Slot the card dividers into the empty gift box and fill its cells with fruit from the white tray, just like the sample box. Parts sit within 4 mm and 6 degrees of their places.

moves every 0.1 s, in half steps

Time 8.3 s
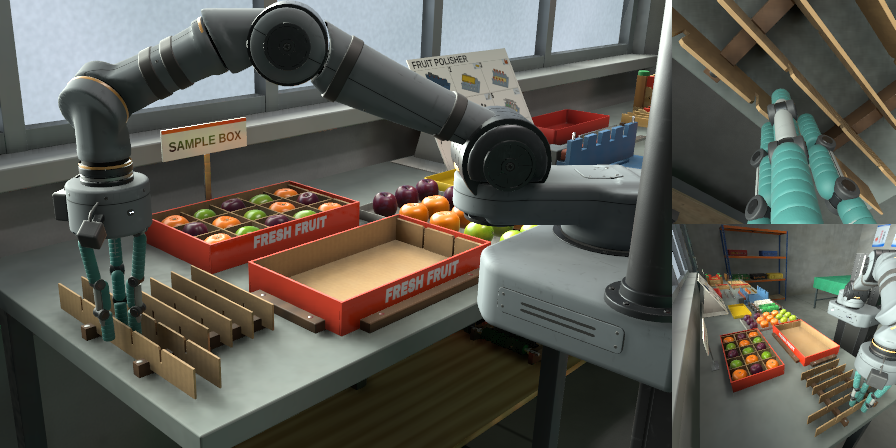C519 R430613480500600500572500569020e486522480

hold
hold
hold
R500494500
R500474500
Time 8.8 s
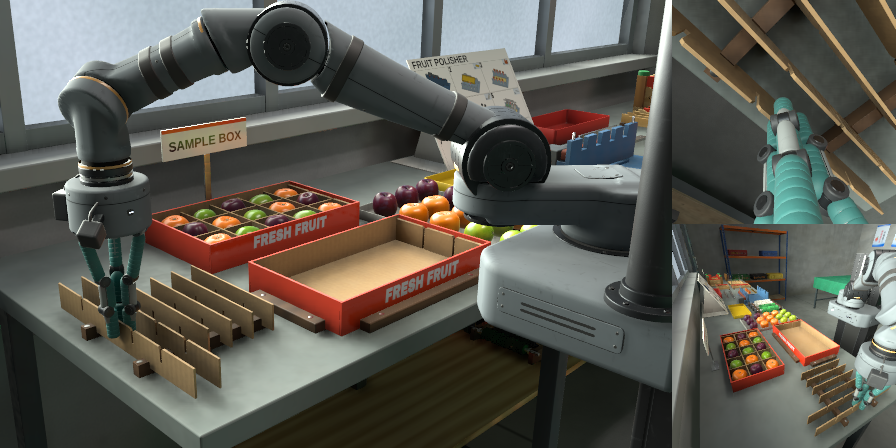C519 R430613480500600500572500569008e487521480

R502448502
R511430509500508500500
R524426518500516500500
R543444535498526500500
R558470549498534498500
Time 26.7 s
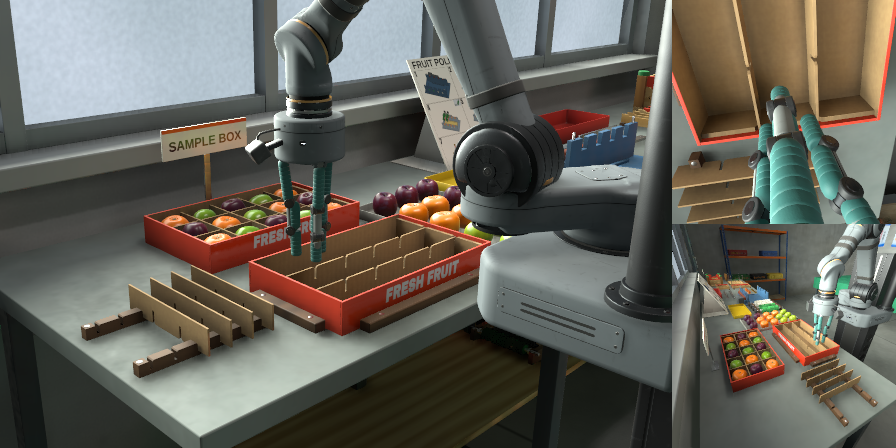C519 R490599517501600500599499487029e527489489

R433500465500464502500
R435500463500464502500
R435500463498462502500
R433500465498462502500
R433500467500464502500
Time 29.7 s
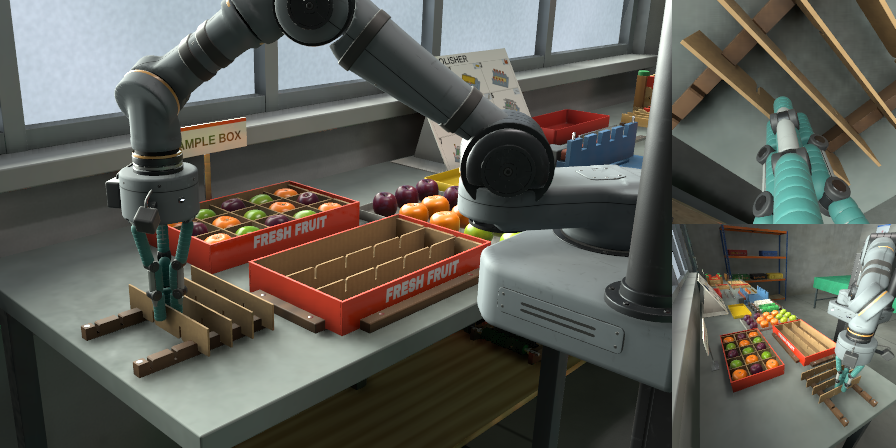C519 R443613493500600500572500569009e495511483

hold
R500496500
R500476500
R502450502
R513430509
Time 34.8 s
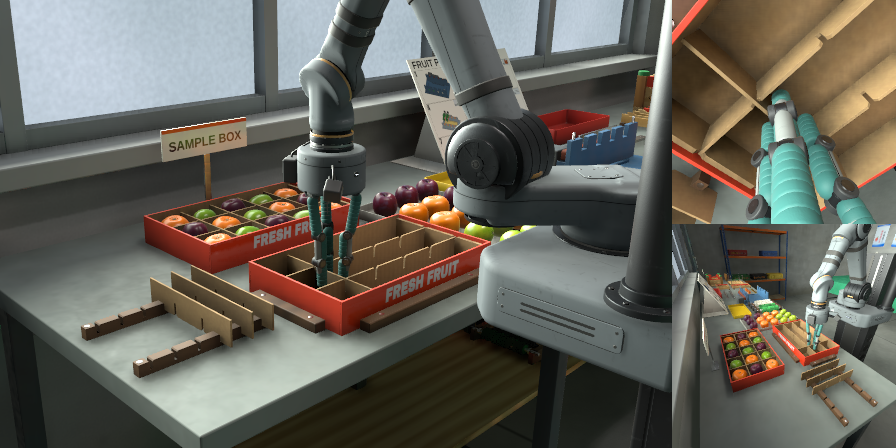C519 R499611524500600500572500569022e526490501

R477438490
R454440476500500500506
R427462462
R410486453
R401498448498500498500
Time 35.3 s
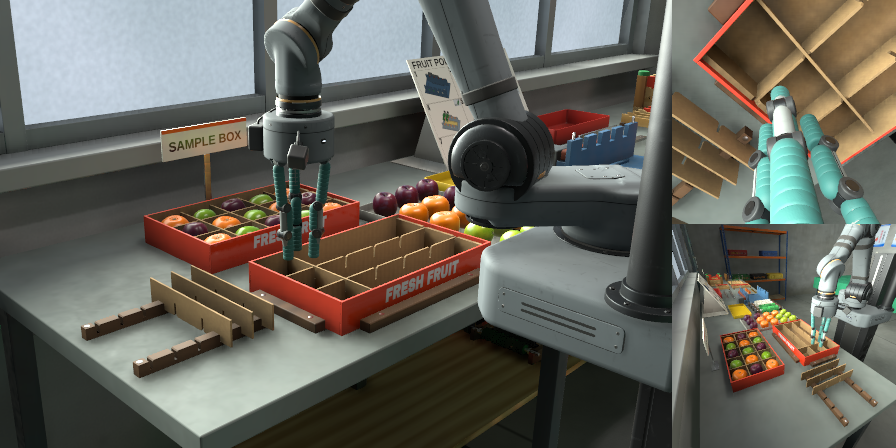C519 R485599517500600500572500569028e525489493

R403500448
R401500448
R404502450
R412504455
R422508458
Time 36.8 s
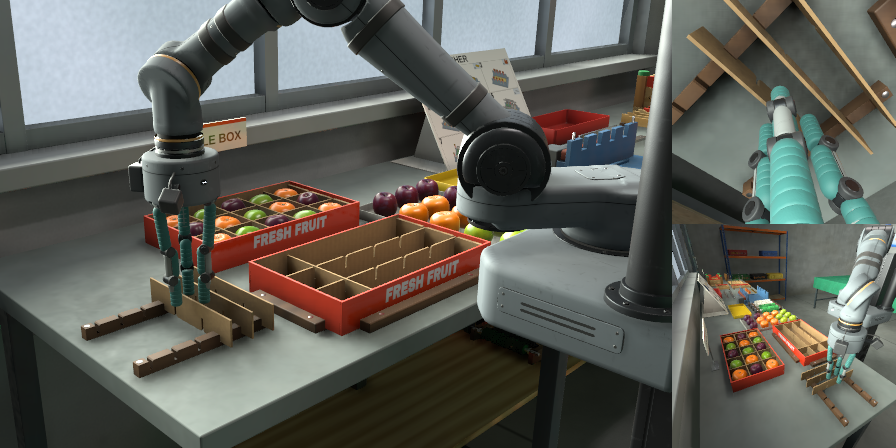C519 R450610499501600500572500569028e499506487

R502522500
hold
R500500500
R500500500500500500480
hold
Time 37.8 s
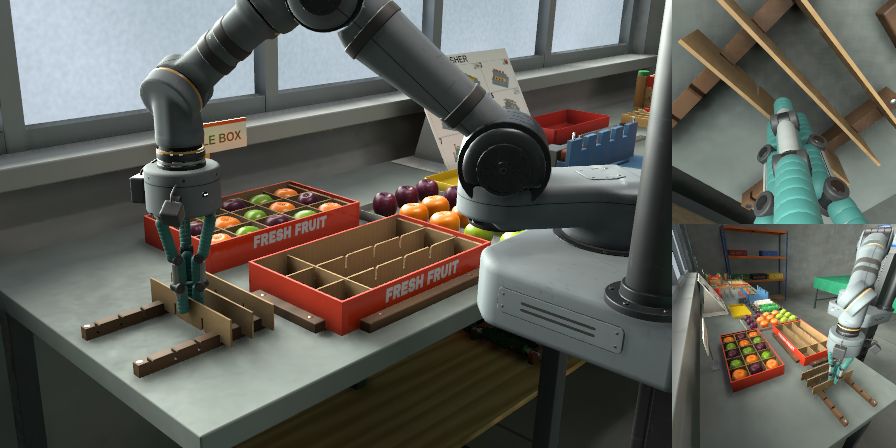C519 R450613499500600500572500569008e498507487

R500476500500500500497
R500452502
R511432507e530472494
R525426514
R550442528
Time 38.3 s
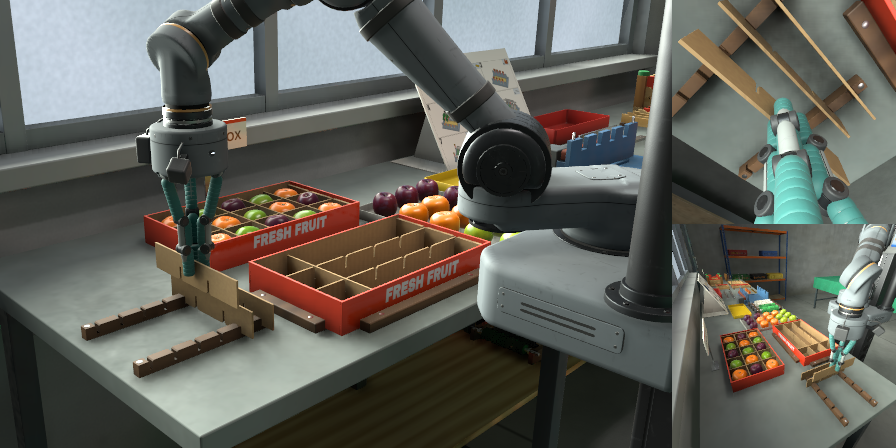C519 R452599500500600500572500569008e504501486

R574468546498500498500
R587488555
R589498555498500496500
R591500553
R591500553500500496500
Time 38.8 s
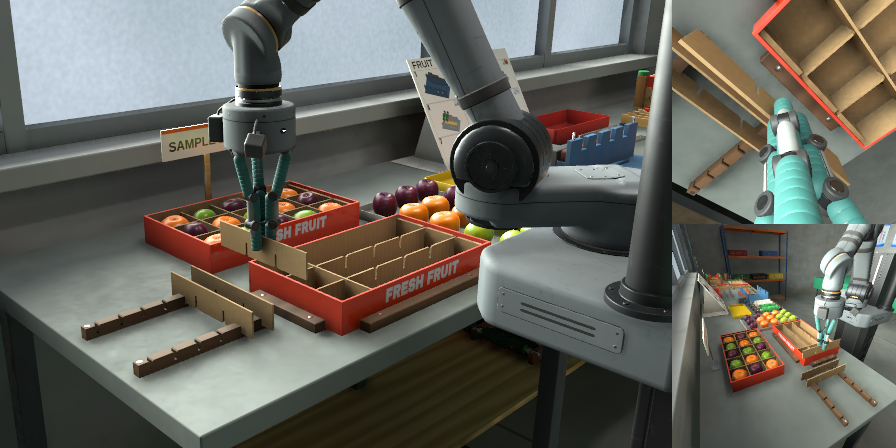C519 R477595515501600498572501569008e520491492

R589500553500500496500
R589502553498500496500
R589502555
R587500553
R578502548500500496500
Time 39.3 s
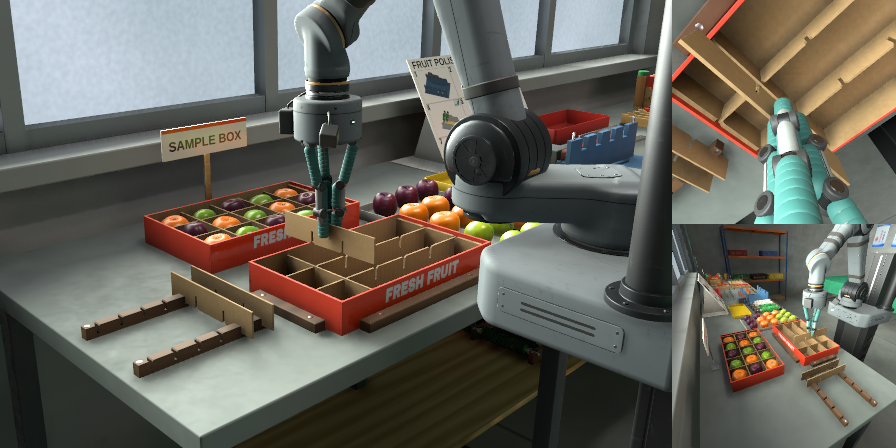C519 R501595529502600497572501569008e533486498

R568504541
R553510534
R540514523
R521512512500500498500
hold
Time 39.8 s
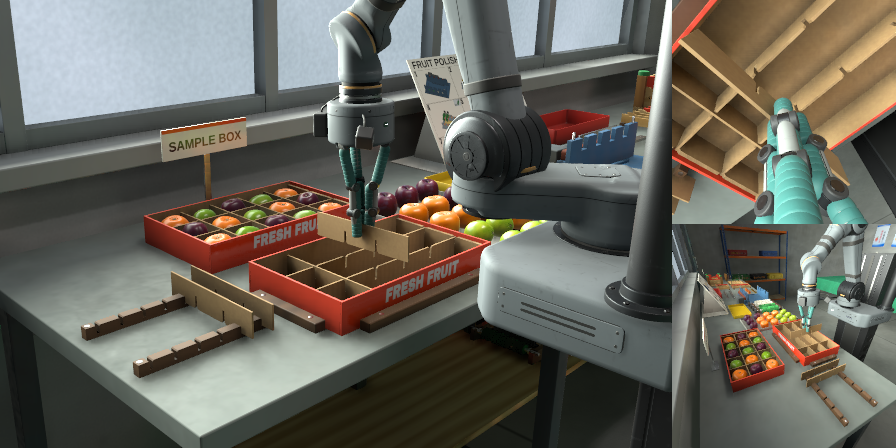C519 R512598536503600497572500569008e538485503

hold
hold
R500512500498500498500
R500522502
R496520504
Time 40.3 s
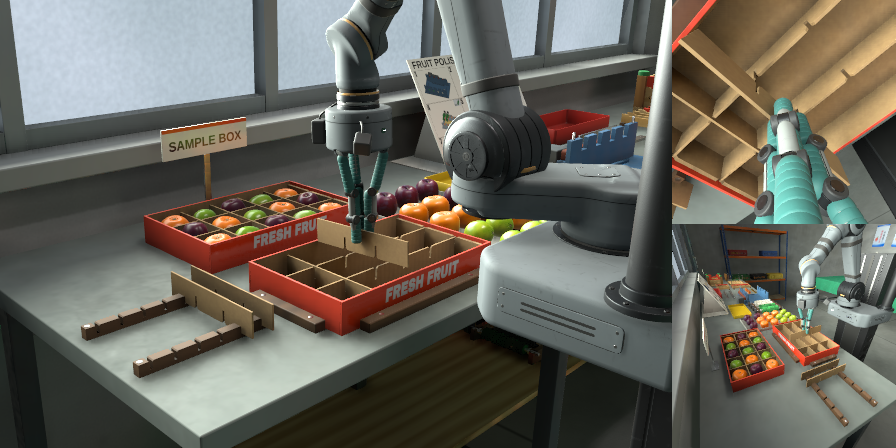C519 R512600536504600496572500569008e536486505

R496512502
R498508500502500504500
R500512500504500506500
R502516498506500505500
R502518498506500504500
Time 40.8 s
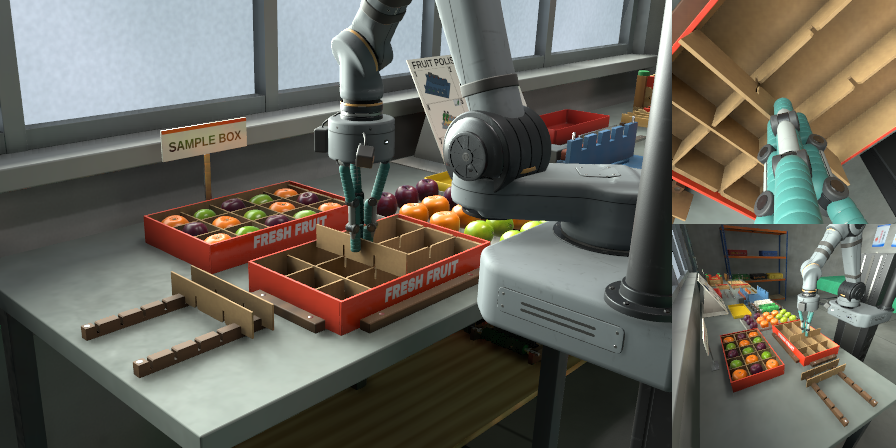C519 R511604536501600499572500569007e536487505

R502520498
R502524500
R500522502
R500518500
R500516498
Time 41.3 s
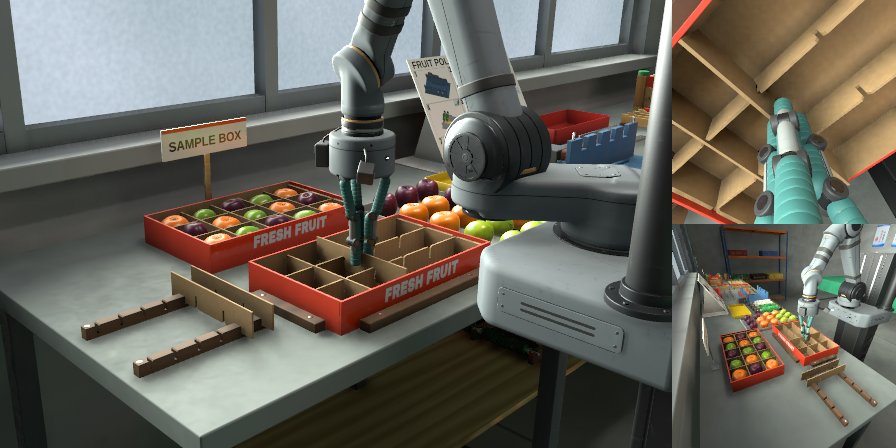C519 R511610536501600500572500569007e533488508

R500516500
R500514500
R500512500
R500508500
R500506500
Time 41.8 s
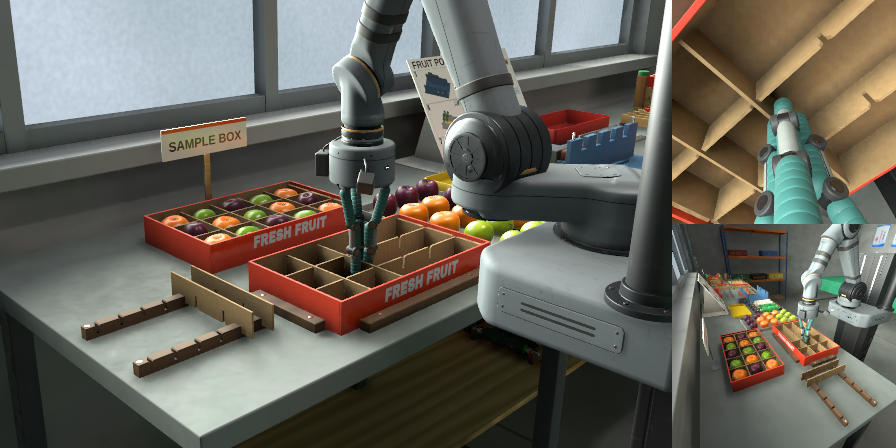C519 R511613536501600500572500569007e531490510

hold
hold
hold
R500500500500500500515
hold
hold
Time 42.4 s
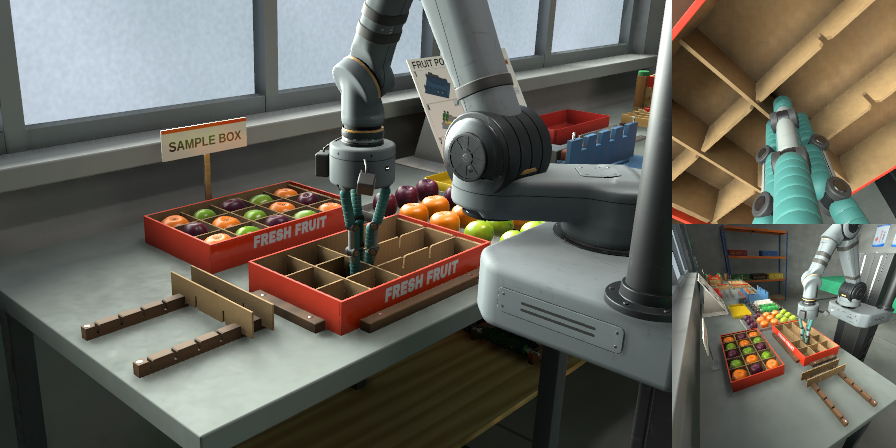C519 R512613536500600500572500569015e531490510

hold
hold
hold
R500488500
R500466500
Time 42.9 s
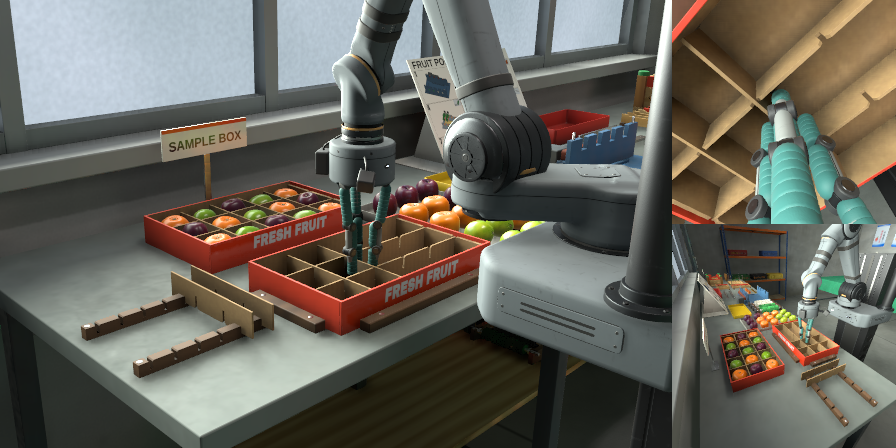C519 R511612536500600500572500569023e531489510

R490446495
R471436484
R447448470498500500506
R426472458e475506464
R414492451
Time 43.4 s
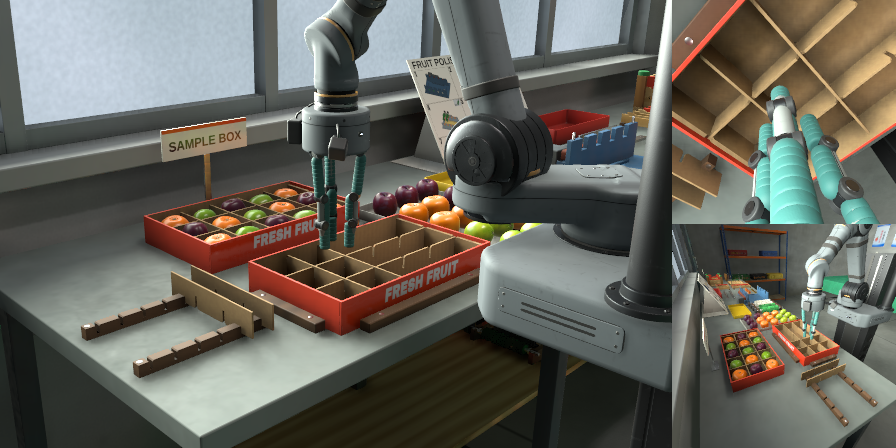C519 R499599529500600499572500569029e533487499

R409500447
R407500447
R410500449
R409500447500500502500
R412500449
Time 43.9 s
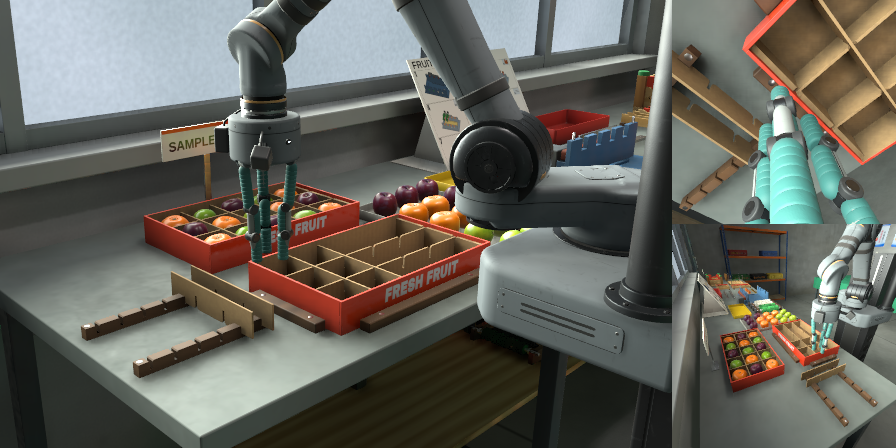C519 R474599515501600500572500569029e519492494

R416502453500500502500
R424504458
R439510465
R454516474
R473514486
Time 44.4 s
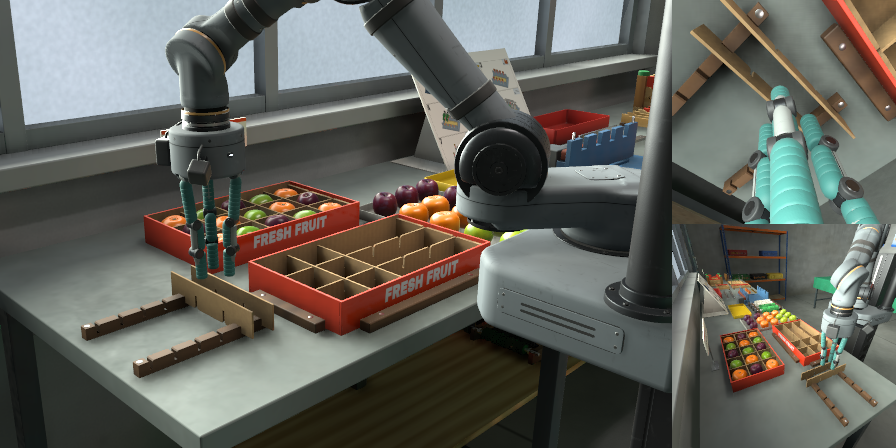C519 R458601505501600500572499569029e507499490

R488508495
hold
hold
hold
R500524502
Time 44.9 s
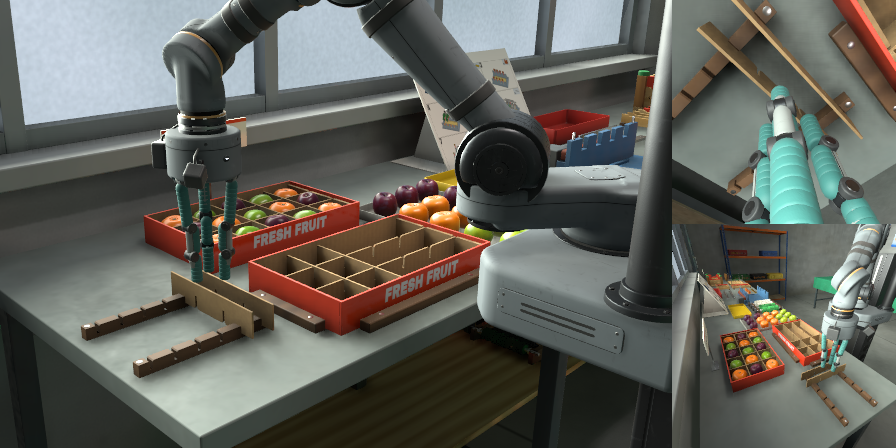C519 R456603505500600500572500569029e506500489

R500546502
R500552500
R498540500
R500522500
hold
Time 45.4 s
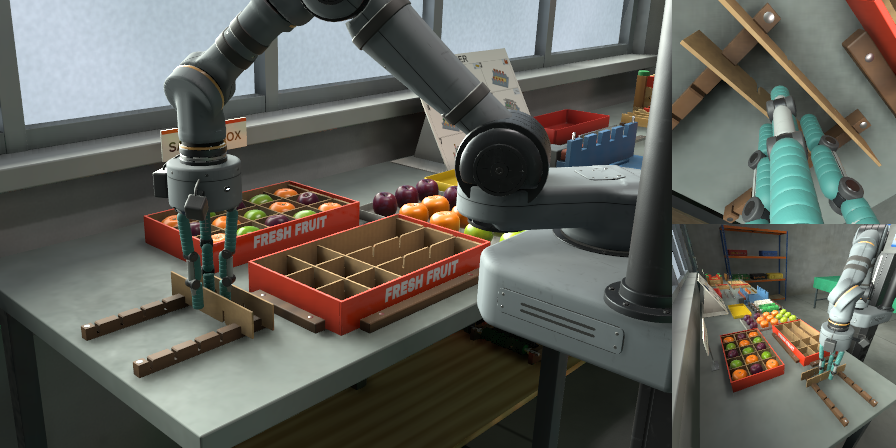C519 R456613505500600500572500569029e502504490

hold
R500500498500500500479
hold
hold
hold
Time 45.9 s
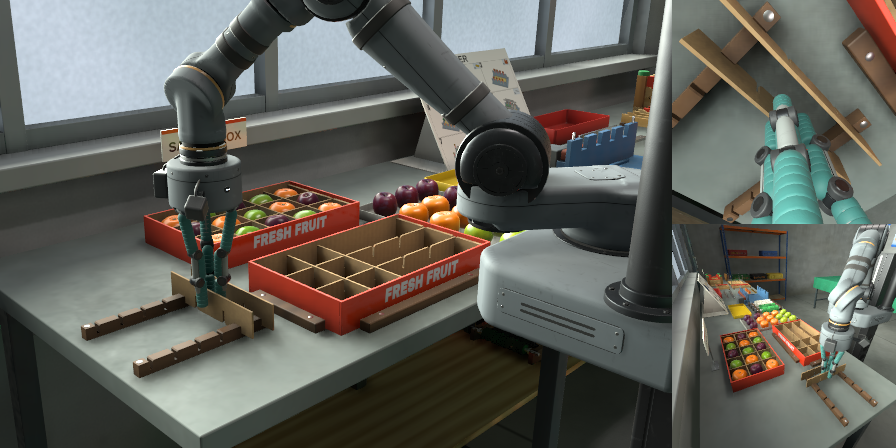C519 R456613505500600500572500569014e502504490

hold
hold
R500496500
R500474500
R502448502
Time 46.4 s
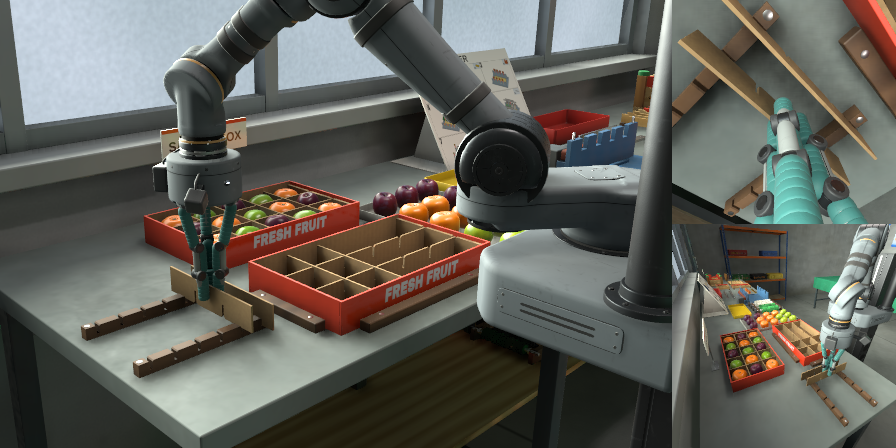C519 R456609505500600500572500569008e503503490

R515428511
R532422522
R559444539
R582474552498500498500
R593492561498500496500
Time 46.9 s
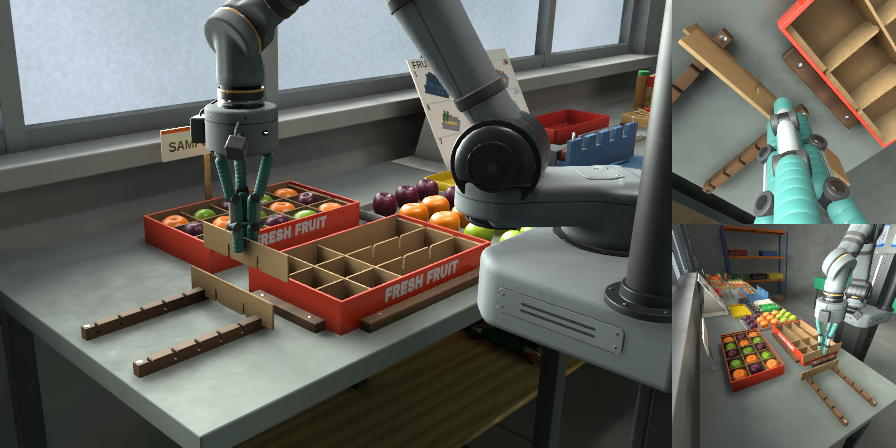C519 R471595514500600499572501569008e516493492

R595498561
R595500561
R595500561498500496500e546484520
R595500561
R595502561
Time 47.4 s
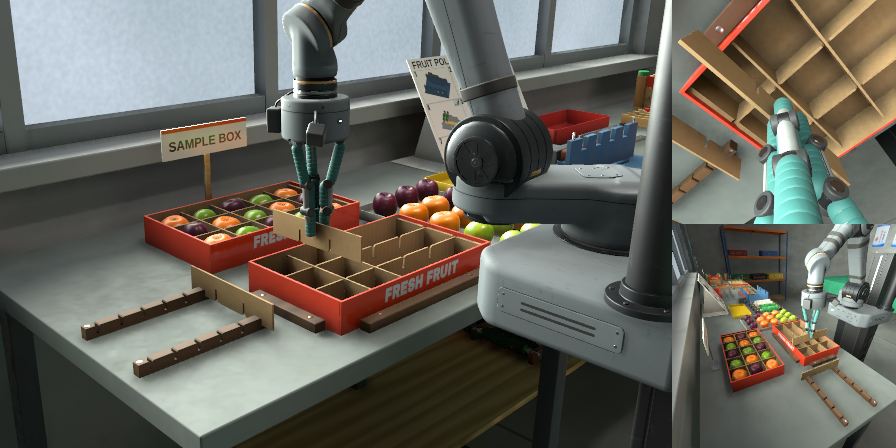C519 R496595530501600498572501569008e530487499

R595502563500500496500
R593502561
R585502555500500496500
R576504548
R559510537
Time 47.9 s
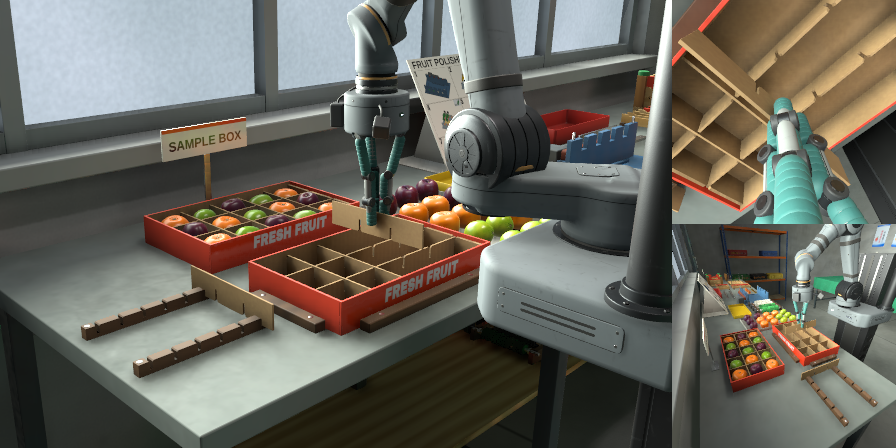C519 R520596545502600497572500569008e541485506

R542514527500500498500
R521510514
R506504504500500498500
hold
hold
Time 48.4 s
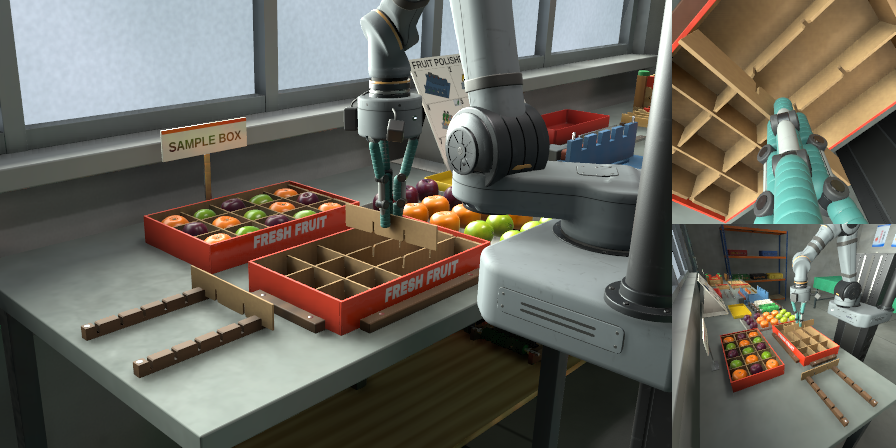C519 R524598547503600497572500569008e542485510

R500514500
R500524502498500498500
R498520502
R496510504500500500500
R498510500504500504500
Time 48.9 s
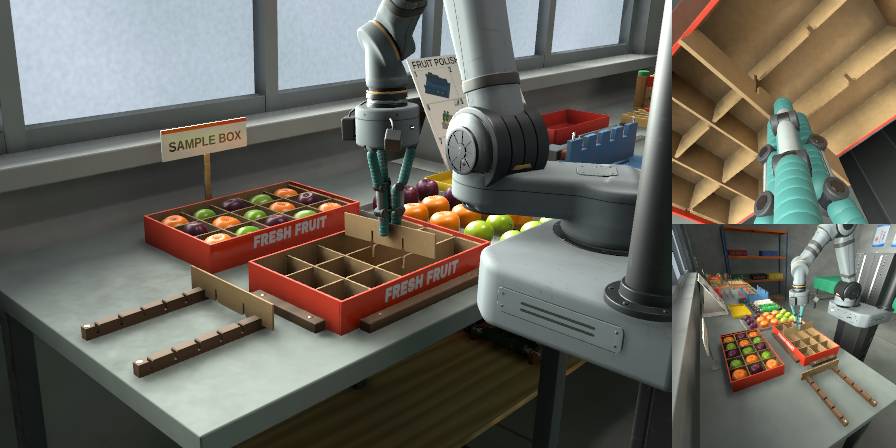C519 R523602548504600496572500569008e540487513

R502512498506500505500
R502514498506500505500
R502518500504500504500
R502522500
R500524500
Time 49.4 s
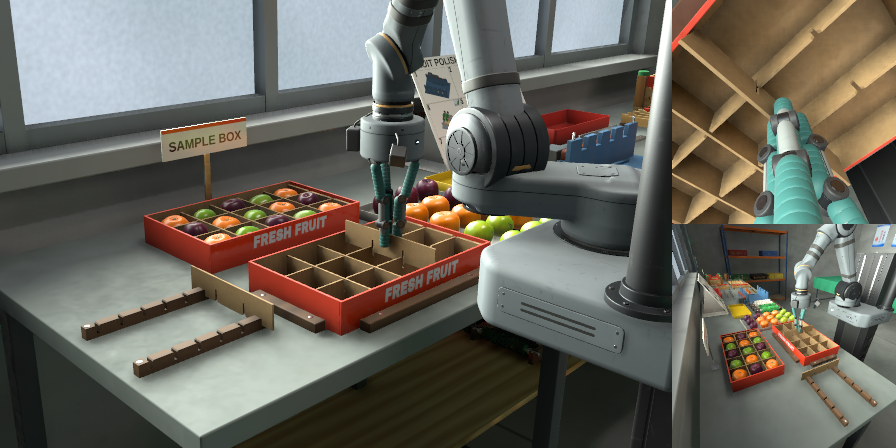C519 R524606547501600500572500569008e540487513

R500522498
R500516498
R500516500
R500518500
R500516500
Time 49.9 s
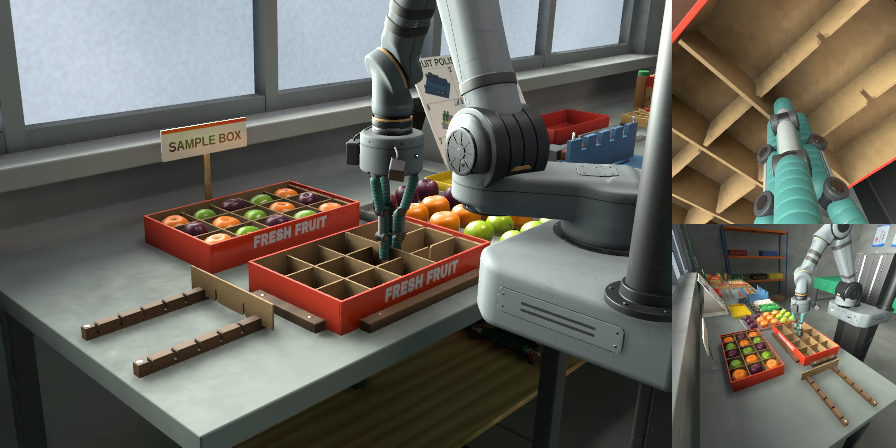C519 R524612547501600500572500569008e538489517

R500510500
R500506500
R500506500
hold
hold
hold
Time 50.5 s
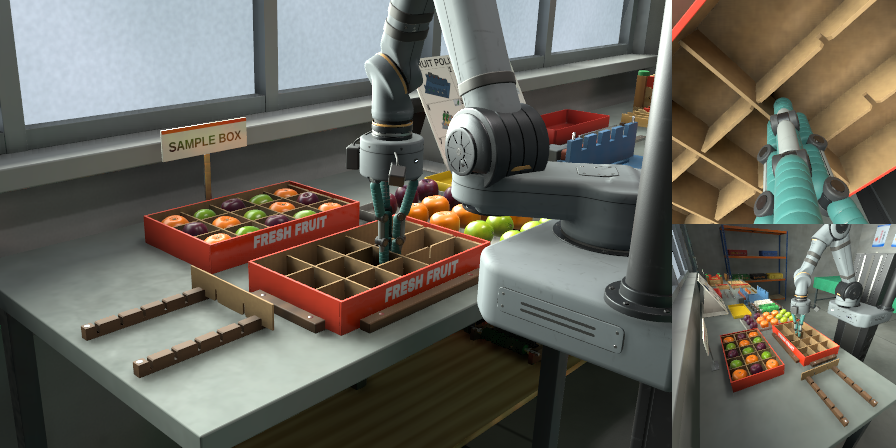C519 R524614547501600500572500569008e537490519

R500500500500500500514
hold
hold
hold
hold
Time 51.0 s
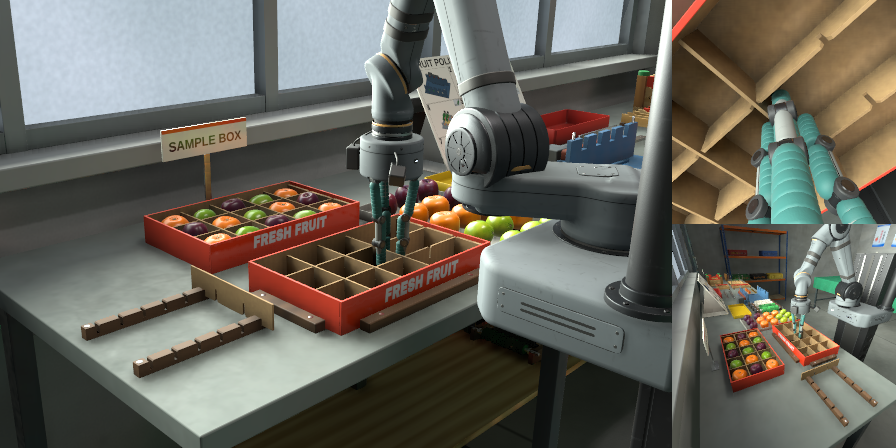C519 R524614547501600500572500569022e537490519

hold
R500486500
R500462500
R487442493
R462436479
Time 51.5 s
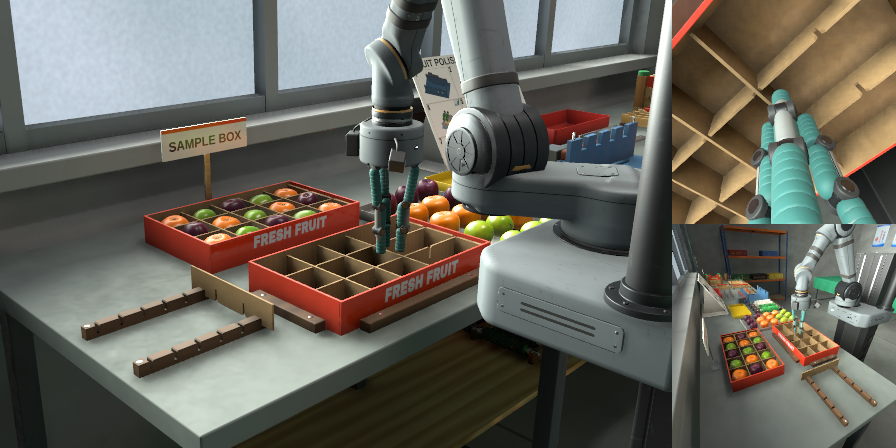C519 R523606547500600500572500569022e540487513

R437452461500500500506
R414476449
R405492443
R403500442
R403500442
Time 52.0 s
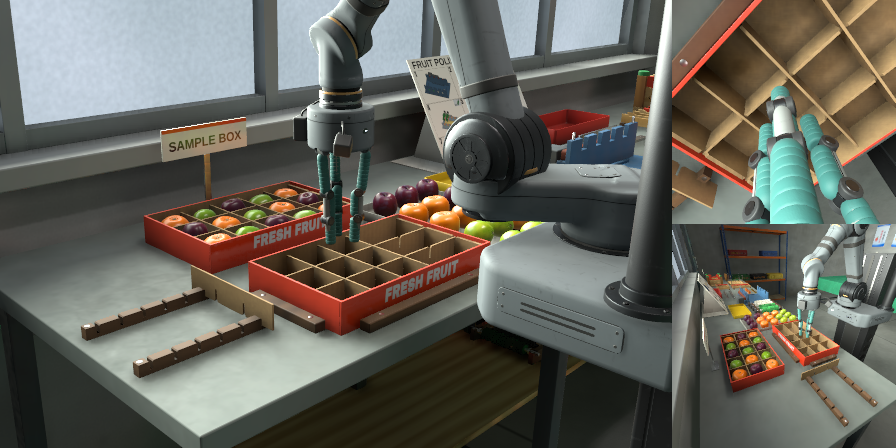C519 R501599534501600500572499569028e532487502

R403500442
R403500442
R403502442
R409502445
R416504451
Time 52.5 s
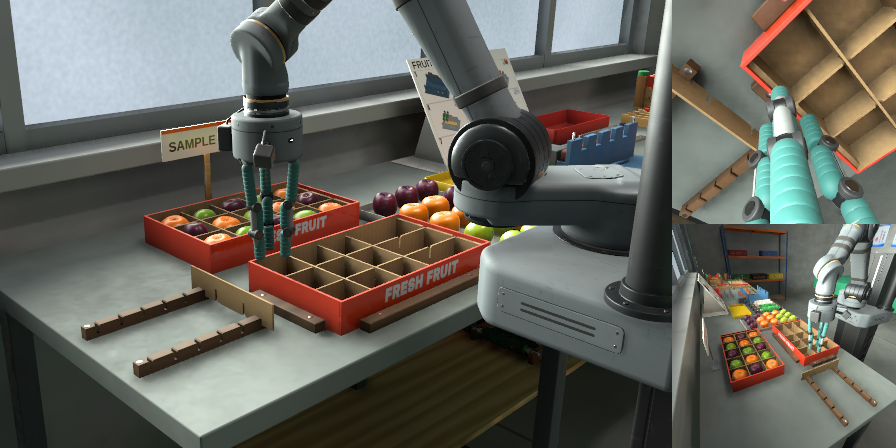C519 R475600518501600500572499569028e518493496

R431508459
R447516468
R468516480
hold
R498500500
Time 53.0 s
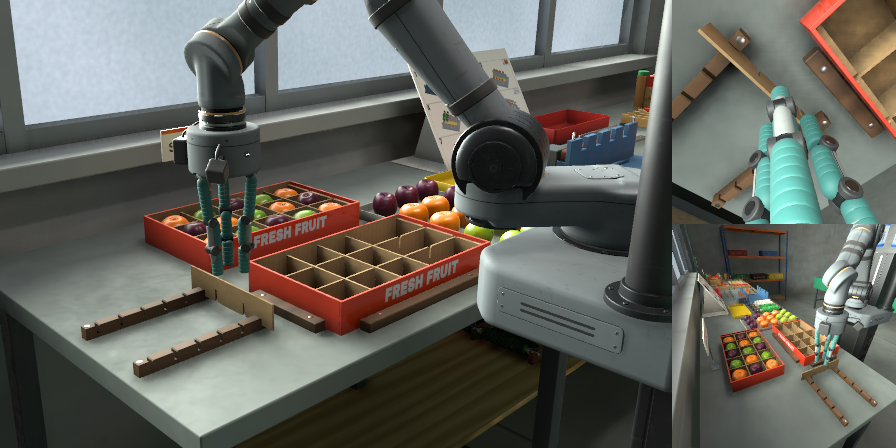C519 R462603511501600500572499569028e509498493

hold
hold
hold
R500524500
R500546500
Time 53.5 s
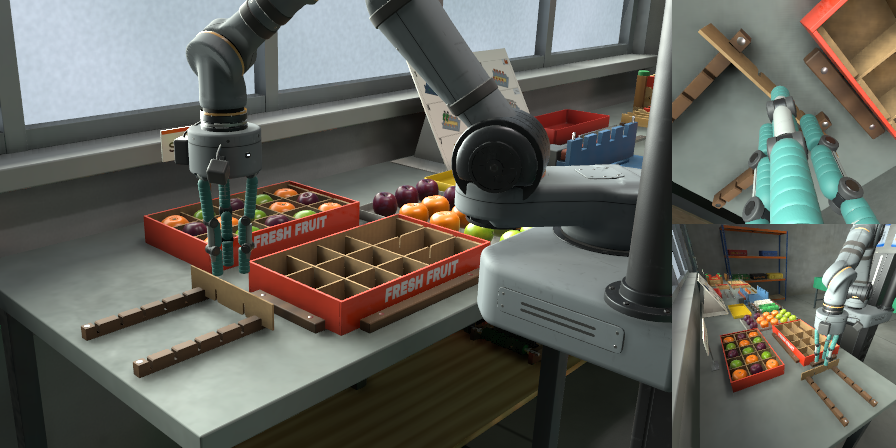C519 R463604511500600500572500569028e509498493

R500552500
R500540500
R502520500
R502506500
hold
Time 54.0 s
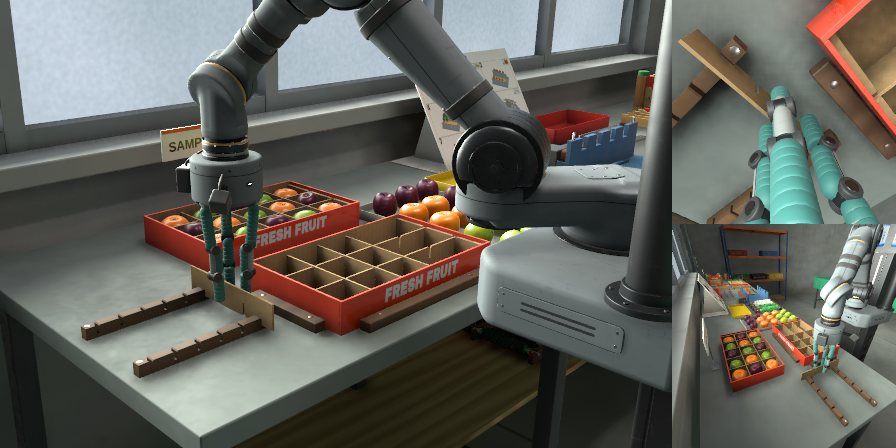C519 R463613511500600500572500569028e505501494

R500500500500500500480
hold
hold
hold
hold
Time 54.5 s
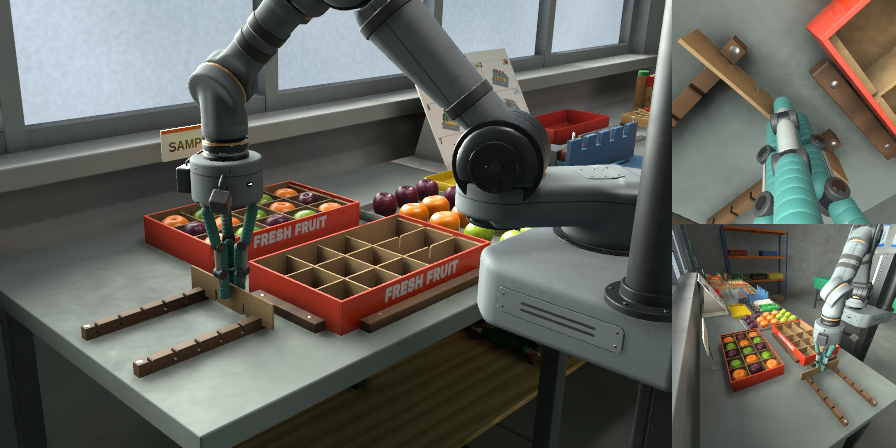C519 R463613511500600500572500569009e505501494

hold
R500496500
R500474500500500500497
R500450502
R513430509
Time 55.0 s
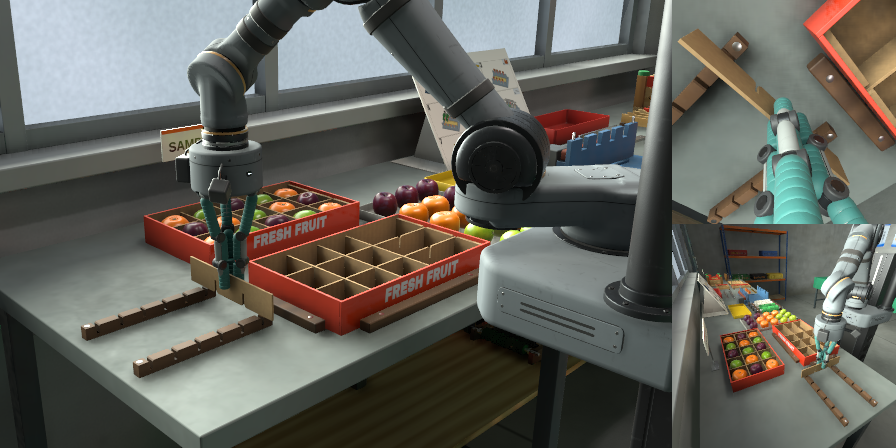C519 R463607511500600500572500569008e508499494

R528424520e546468494
R553444536
R576472548498500498500
R589490559
R589498561498500496500
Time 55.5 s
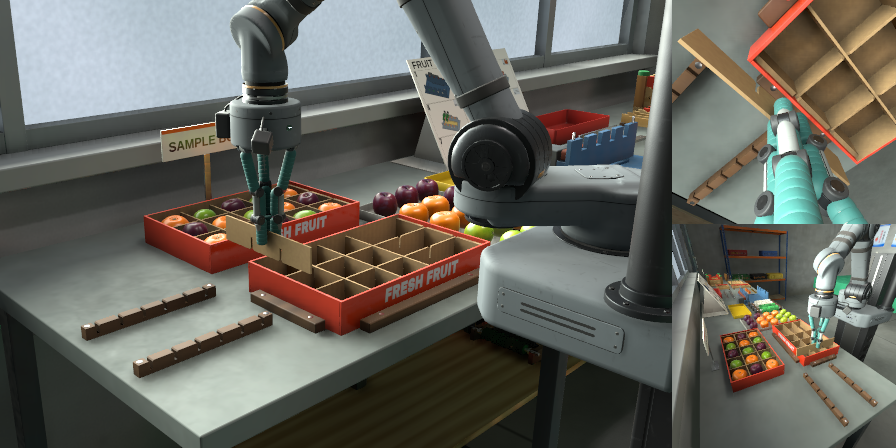C519 R478595522500600499572501569008e522490496

R591500559
R591502559
R591502559500500496500
R589500559
R587500559498500496500
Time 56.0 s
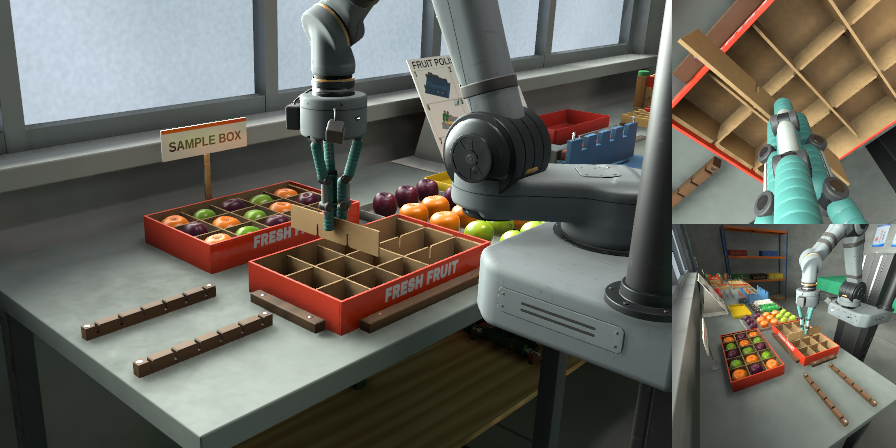C519 R503595537501600498572500569008e535486503

R589500559
R589500559
R587500557500500498500
R578502552
R568506547500500496500
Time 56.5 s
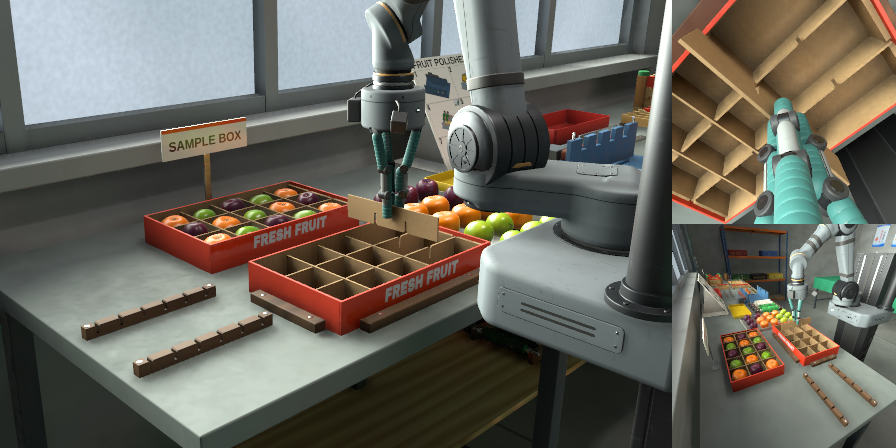C519 R527595553502600497572500569008e545485512

R555510536
R540514527500500498500
R521510514
hold
hold
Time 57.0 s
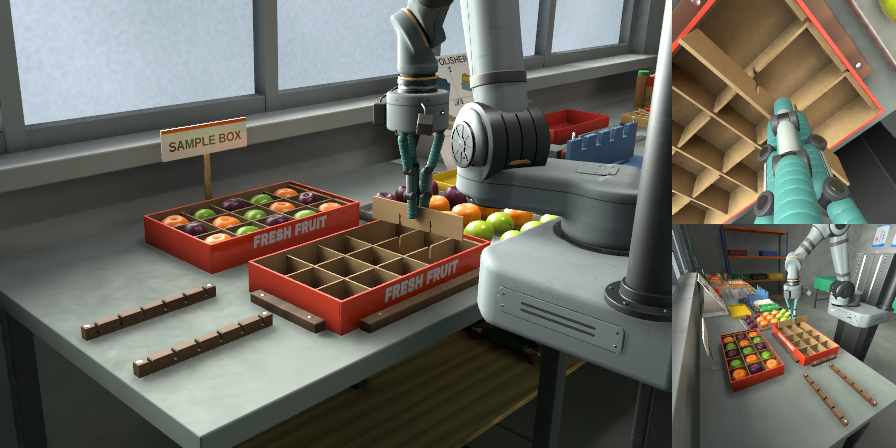C519 R536598559504600496572500569007e548486518

hold
R500512500
R500524502498500498500
R498520502
R496510504500500500500
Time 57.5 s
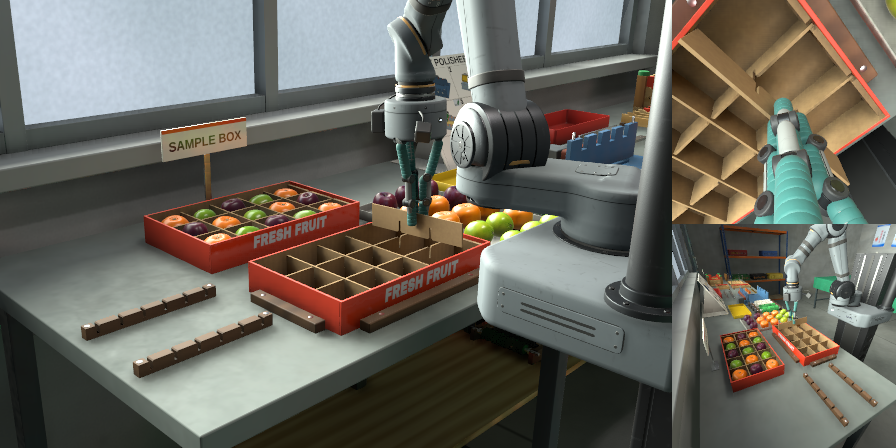C519 R536601559505600496572500569007e546487521

R498508500504500504500
R500512498504500506500
R502516498504500506500
R502518500504500504500
R502522498
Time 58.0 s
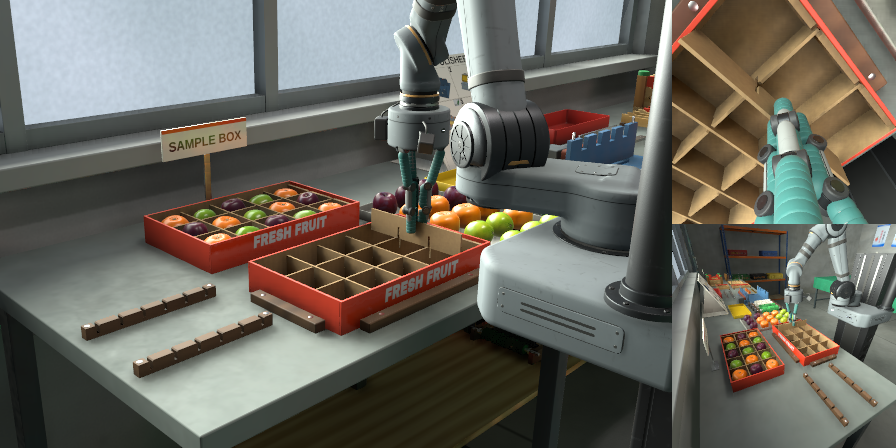C519 R536605559501600499572500569007e547487521

R500524498
R500522500
R500518502
R500516500
R500516498
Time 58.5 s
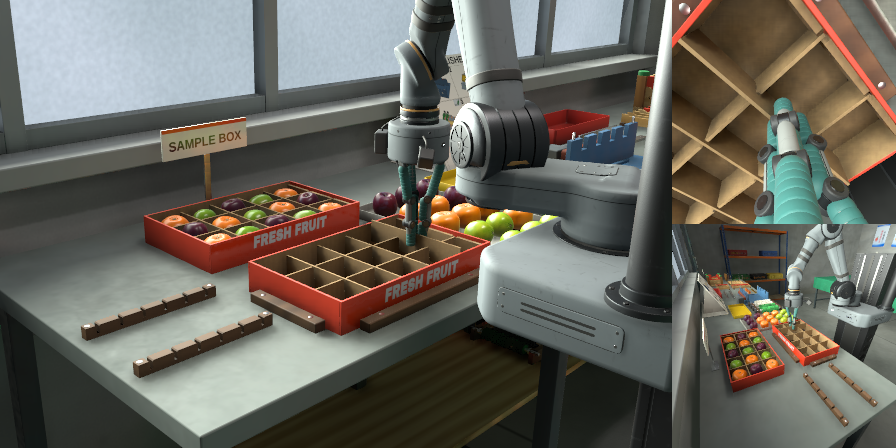C519 R536610559501600499572500569007e545489526

R498514500
R500510500
R500508500
R500506500
R500504500
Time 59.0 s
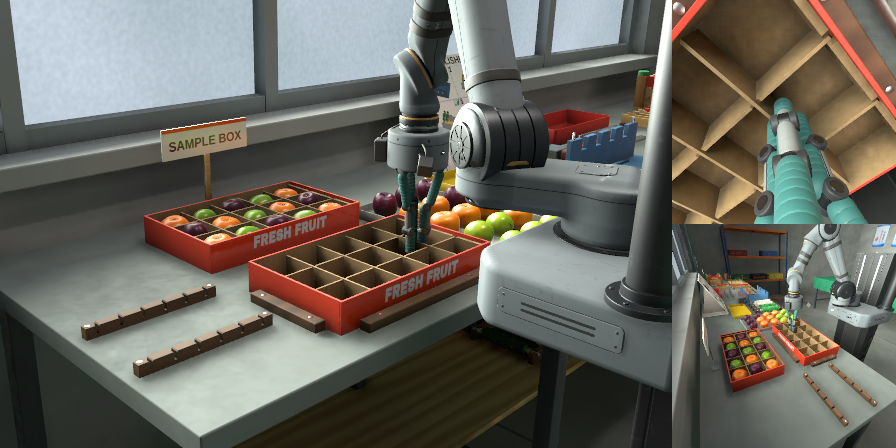C519 R536613559501600499572500569007e544490528

hold
hold
R500500500500500500515
hold
hold
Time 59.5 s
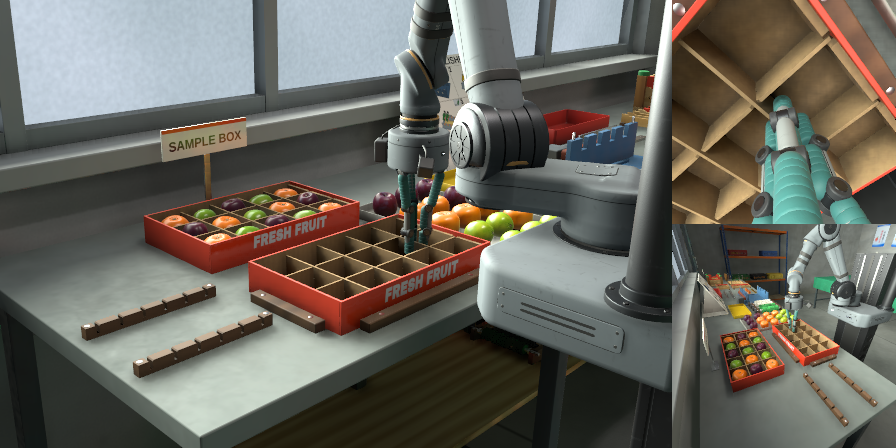C519 R536613559501600500572500569016e544490528

hold
R500498500
R500484500
R500468500
R500456500
